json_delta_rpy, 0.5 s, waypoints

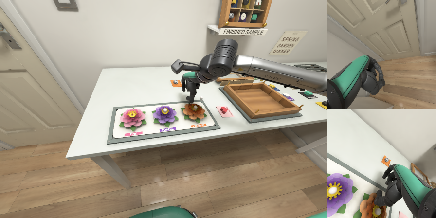R 545 -190 873, 0 0 -100, 100 -1 0, 24, tips 16 20 106, 16 74 107, 6 43 74, -10 40 66, -22 39 60. L 400 699 973, 1 -1 -100, -86 -51 0, 0, tips 17 -42 106, 19 -54 108, 7 -43 69, -10 -41 61, -21 -40 55. Base. Head -11 30. Camera 212 -17 1162, 67 -16 -72, -18 -98 5

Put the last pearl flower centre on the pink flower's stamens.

{"right": {"position": {"x": 34.7, "y": -116.8, "z": -22.7}, "rotation": {"roll": -0.3, "pitch": -0.2, "yaw": 7.5}, "thumb": {"thumb_x": -0.4, "thumb_y": -0.1, "thumb_z": 0.0}, "index": {"index_x": -0.2, "index_y": 0.0, "index_z": -0.1}, "middle": {"middle_x": 0.0, "middle_y": 0.1, "middle_z": -0.8}, "ring": {"ring_x": -0.1, "ring_y": 0.2, "ring_z": -0.5}, "little": {"little_x": -0.2, "little_y": 0.1, "little_z": -0.3}}, "left": {"position": {"x": 0.1, "y": 0.2, "z": -0.2}, "thumb": {"thumb_x": 0.4, "thumb_y": -2.5, "thumb_z": -1.2}, "index": {"index_x": 0.5, "index_y": 1.3, "index_z": -0.8}, "middle": {"middle_x": 0.0, "middle_y": 0.0, "middle_z": 0.4}, "ring": {"ring_x": -0.1, "ring_y": -0.2, "ring_z": 0.1}, "little": {"little_x": 0.3, "little_y": 0.5, "little_z": 0.4}}, "base": {"forward": -0.1, "left": 0.2, "turn_left": 0.0}}
